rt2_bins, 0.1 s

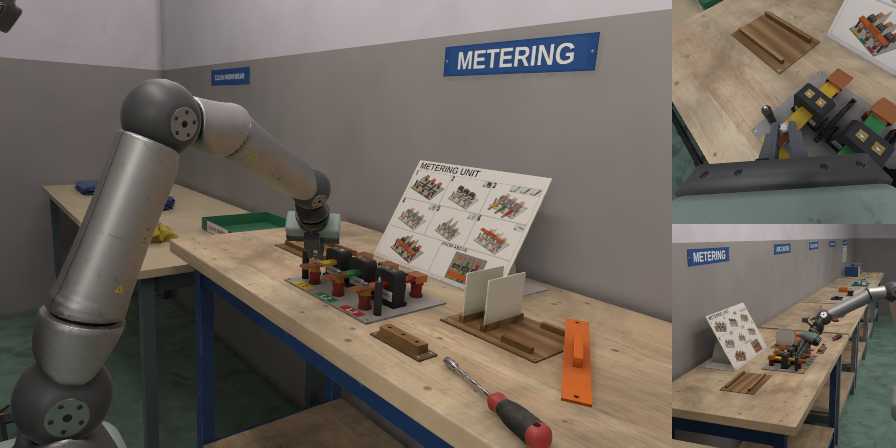R 588 242 79, 43 52 -74, 77 -64 0, 12. Base. Camera -48 -696 385, 58 79 -21, 81 -59 4

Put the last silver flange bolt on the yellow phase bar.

0 128 128 127 122 131 128 255 128 128 128
